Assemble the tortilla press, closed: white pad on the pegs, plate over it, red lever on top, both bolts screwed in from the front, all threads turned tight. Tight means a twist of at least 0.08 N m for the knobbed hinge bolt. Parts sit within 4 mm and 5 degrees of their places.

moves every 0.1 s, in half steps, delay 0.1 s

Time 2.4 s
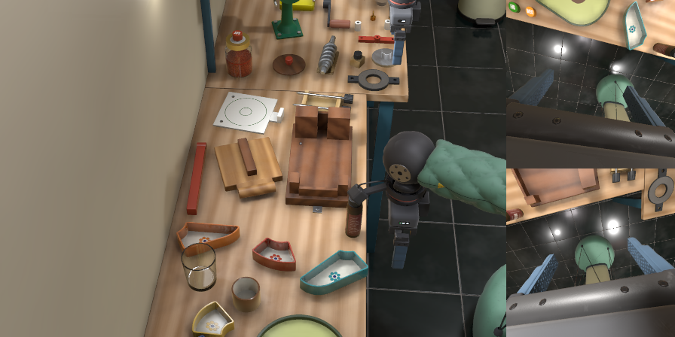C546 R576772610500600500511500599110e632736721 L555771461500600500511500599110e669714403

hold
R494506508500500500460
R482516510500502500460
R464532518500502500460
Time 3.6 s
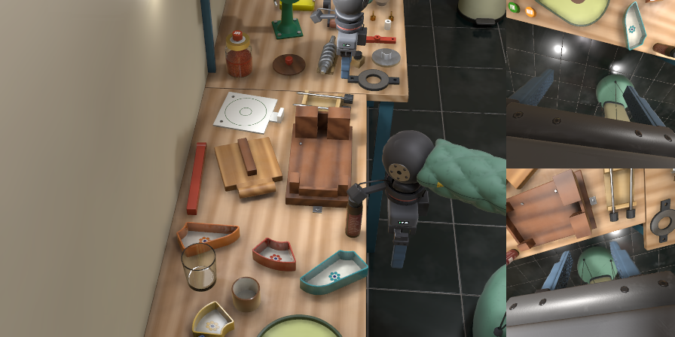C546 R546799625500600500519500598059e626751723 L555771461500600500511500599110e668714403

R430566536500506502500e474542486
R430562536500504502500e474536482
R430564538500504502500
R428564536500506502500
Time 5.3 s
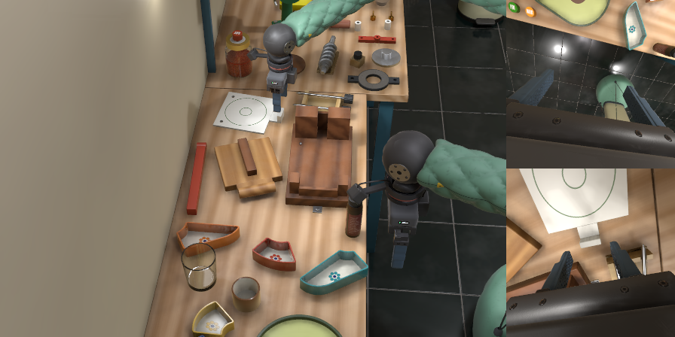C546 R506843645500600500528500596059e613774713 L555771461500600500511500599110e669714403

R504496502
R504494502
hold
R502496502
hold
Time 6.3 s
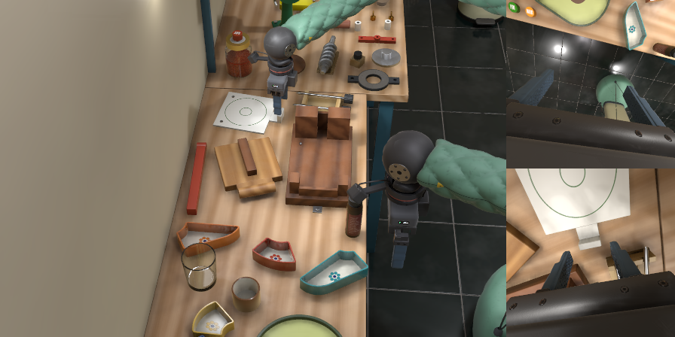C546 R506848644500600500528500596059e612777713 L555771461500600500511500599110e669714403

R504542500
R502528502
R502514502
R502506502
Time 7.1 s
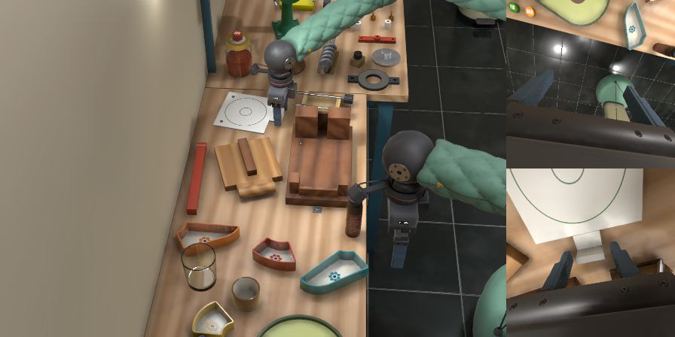C546 R506856644500600500528500596042e612781713 L555771461500600500511500599110e669714403

hold
hold
hold
R502484502500500500492
R502468502
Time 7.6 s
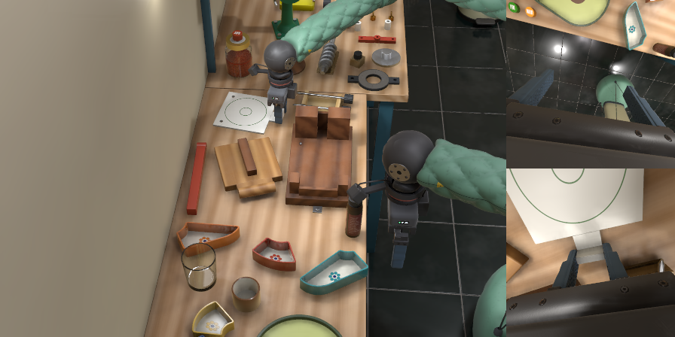C546 R506855644500600500528500596038e612781713 L555771461500600500511500599110e669714403

R502442500
R506420498e498468492
R514404490e496458490
R524402478500498500500e498458490
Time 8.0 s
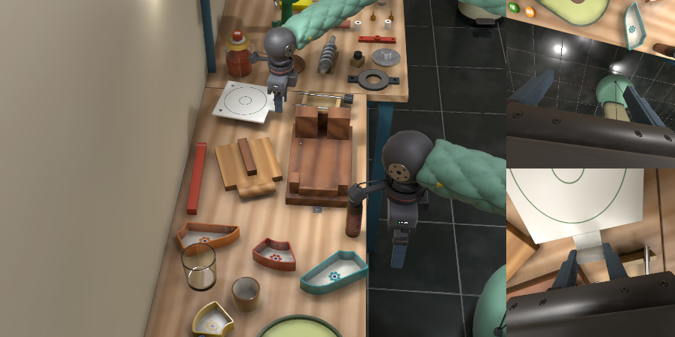C546 R506842644500600500528500596038e613775713 L555771461500600500511500599110e669714403

R538412462500496500500
R550426450500494500500
R558440442500494500500
R564452436498494500500
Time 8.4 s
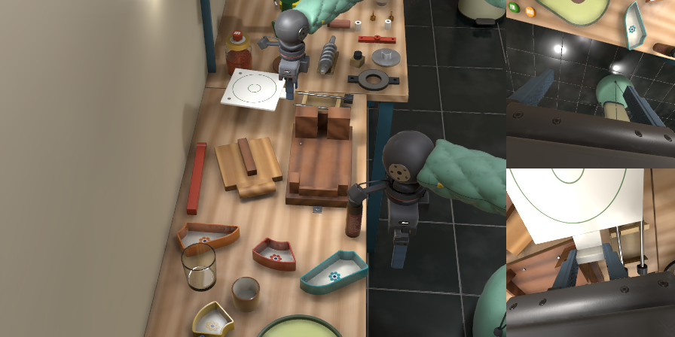C546 R515825634500600500525500597038e614766714 L555771461500600500511500599110e669714403

R568470432498494500500
R570484428500494500500e490490484
R574494426500492500500e488492482
R572498426500492500500e486496480
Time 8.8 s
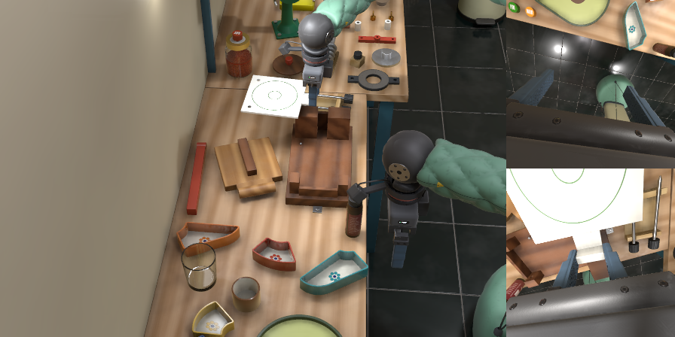C546 R531819617500600500520500598038e615761713 L555771461500600500511500599110e669714403

R574500424500494500500e484500478
R572502428500494500500e480500472
R574510426498492500500e478504470
R570518430498494500500
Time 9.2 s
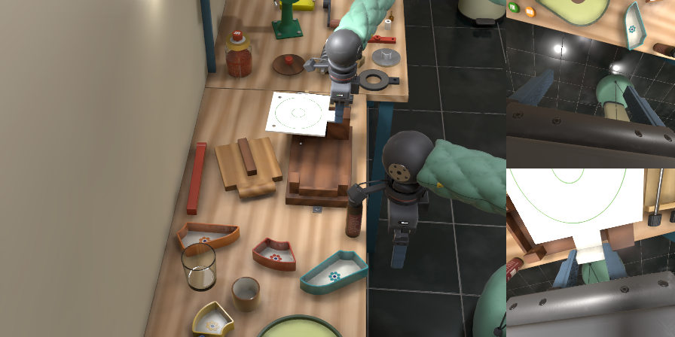C546 R547821600499600500514500599038e612759709 L555771461500600500511500599110e669714403

R560540442500494500500
R550564456
R528576478498498500500
R512578496498498500500e486544490
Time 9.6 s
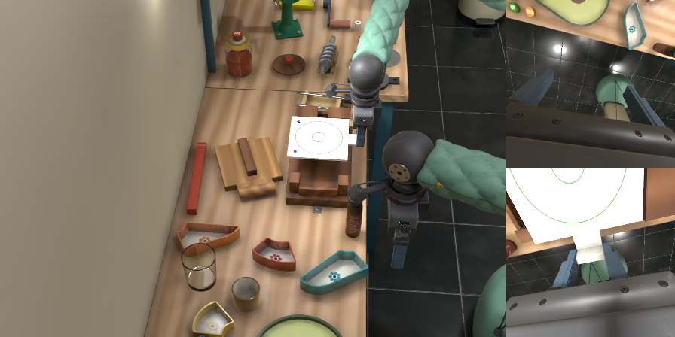C546 R557834590500600500512500599038e608765705 L555771461500600500511500599110e668714404

R504558504e490532492
R504536504e492522492
R502512502
R502500502
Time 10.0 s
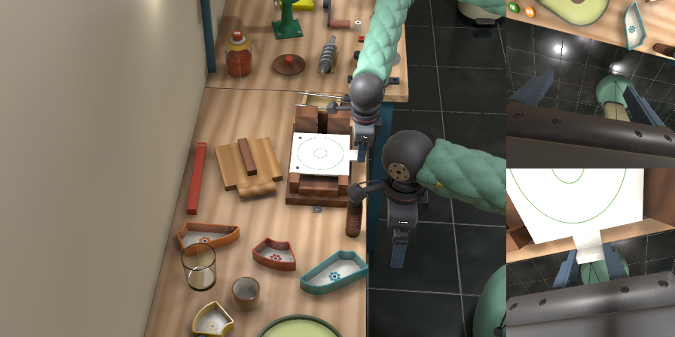C546 R557843590500600500511500599038e608769705 L555771462500600500511500599110e669714403

hold
hold
R502504504
R502510506
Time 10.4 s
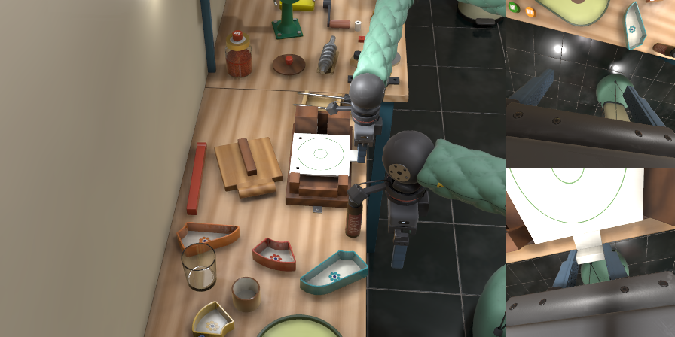C546 R557844590500600500511500599038e608770705 L555771461500600500511500599110e669714403

R502514506
R502512504
R502510502
R502508500
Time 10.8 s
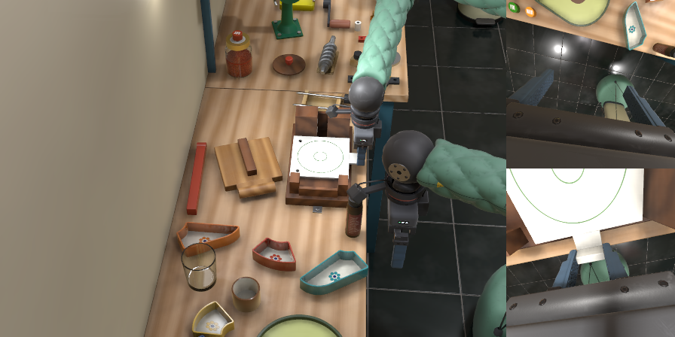C546 R557847591500600500511500599038e608771705 L555771461500600500511500599110e669714403

R504506500
R502502502
R502498502
hold
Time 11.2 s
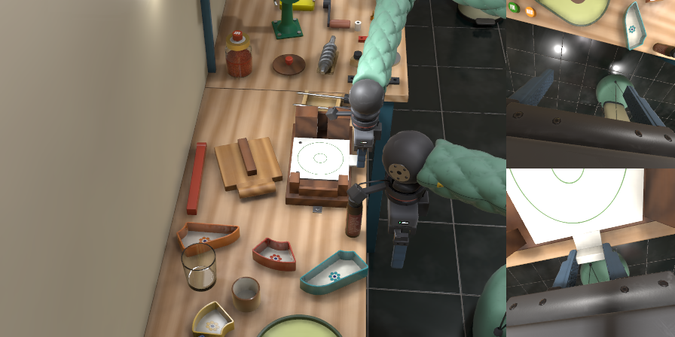C546 R557848591500600500511500599038e607772705 L555771461500600500511500599110e669714403

hold
R502500502500500500521
hold
hold
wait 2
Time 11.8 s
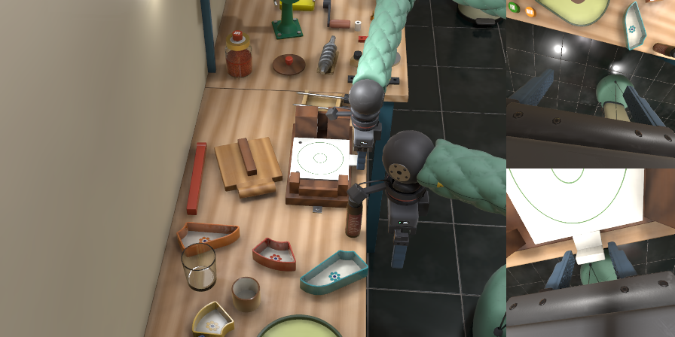C546 R557849591500600500511500599059e607772705 L555771461500600500511500599110e668714404

hold
R502488500
R502476500
R498454502500502500500
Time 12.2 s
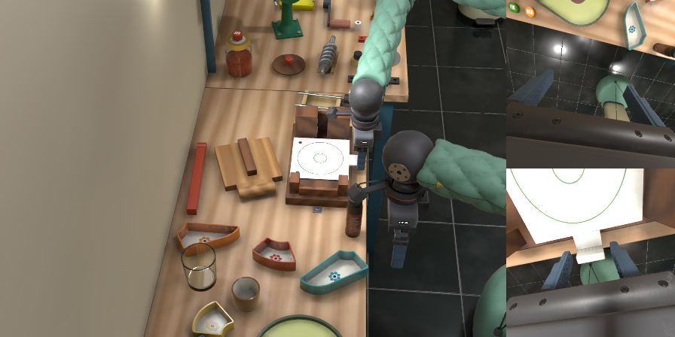C546 R557846591500600500511500599059e608771705 L555771461500600500511500599110e669714403

R492430502500506500500
R472430500500514500493
R448450500500526500500e486480472
R434478500500532500500e480490464
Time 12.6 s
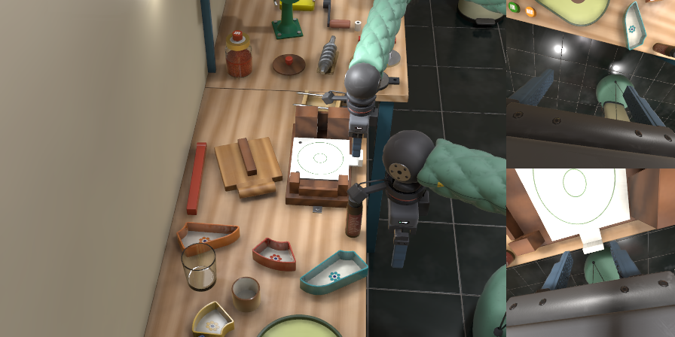C546 R551834591500600500522500598052e607765703 L555771461500600500511500599110e669714403

R426488498500536500500
R426496498500538500500
R426498498500538502500
R430496498500536502500
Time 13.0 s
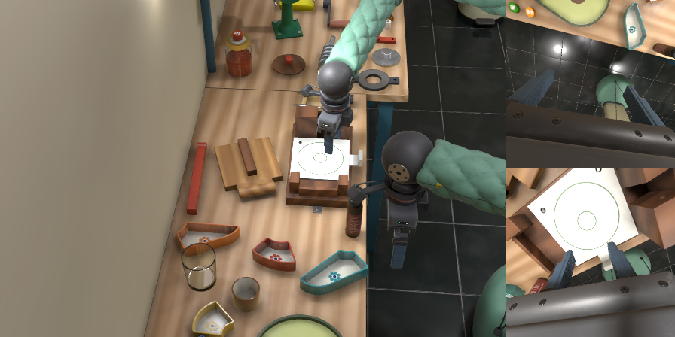C546 R536833590501600500545499589052e604765698 L555771461500600500511500599110e668714404

R430496500500536502500
R428496498500536502500
R428496498500536502500e474508446
R428496498500536502500e474506442
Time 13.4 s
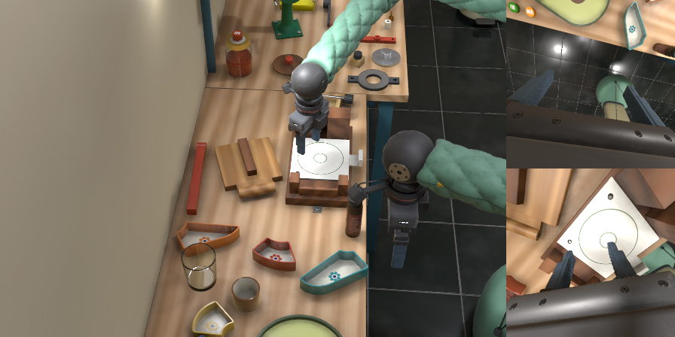C546 R518833589500600500570499571052e598766687 L555771461500600500511500599110e669714403

R428496498500536502500e474510440
R426496498500536502500e474514436
R430496498500536500500
R428496498500536500500
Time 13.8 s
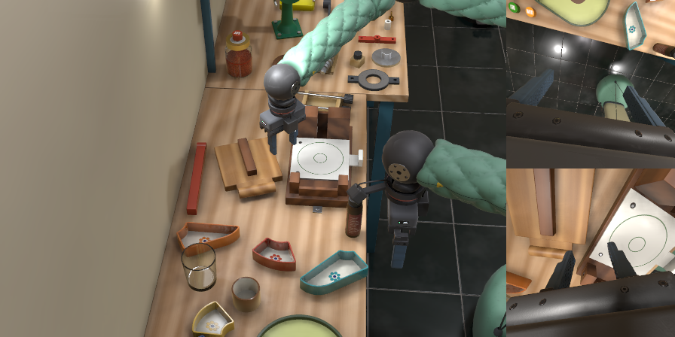C546 R502833589501600500587499549052e594766676 L555771461500600500511500599110e669714403

R430496498500536502500
R434502500500534502500
R438510500500530502500
R458516500500522502500
